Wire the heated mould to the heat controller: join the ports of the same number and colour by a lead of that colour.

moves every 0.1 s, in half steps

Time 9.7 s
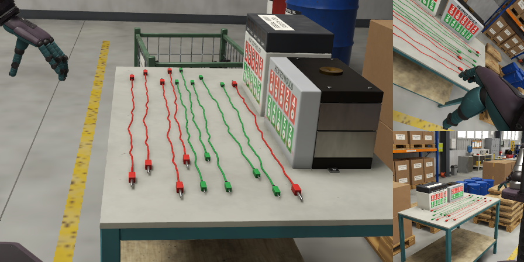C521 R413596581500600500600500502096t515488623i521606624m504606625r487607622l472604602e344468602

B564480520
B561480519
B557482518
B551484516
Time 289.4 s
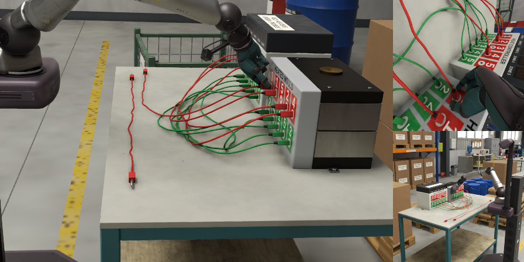C521 R550615643569570480492534594016t515526624i515569625m507545570r490541562l479540556e440538604

R494496500m500499504r500500502
R478484505r500500502l500500502
R457468508
R431450510503504503500r500500502
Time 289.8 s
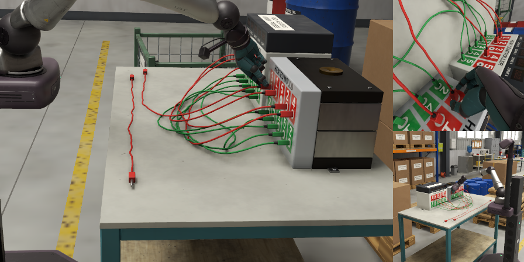C521 R548613643569570481492534594015t515526624i516568625m507543574r490541564l478540559e438535604

R414440512508510506500l501499501
R401438521514516512500r500499501
R394444533517522517500
R400462557522528521500
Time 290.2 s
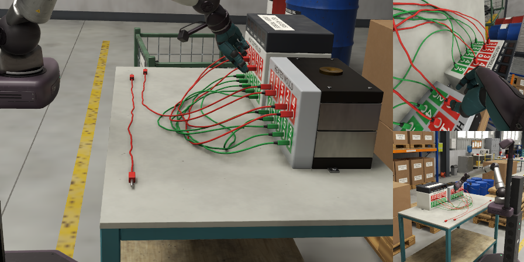C521 R533603646564574480497528596015t515526624i516568625m507543574r490540566l479539560e425523604

R411480575523532525500
R427496590524534528500
R436504598524534528500
R442508603522534529500
